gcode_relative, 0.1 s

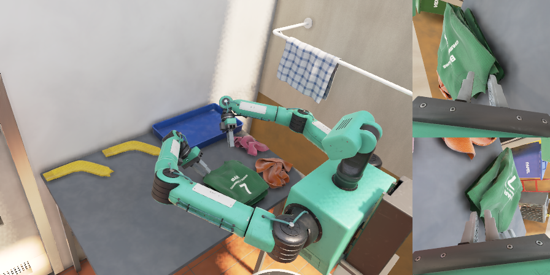R 628 -119 110, -66 38 -64, -56 32 76, 12. L 585 87 78, -65 -41 -64, 54 34 -77, 25. Base. Camera -153 866 1100, 55 -57 -61, -67 -74 9

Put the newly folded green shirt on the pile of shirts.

T2 G91 G1 X-2.0 Y-1.1 Z2.1
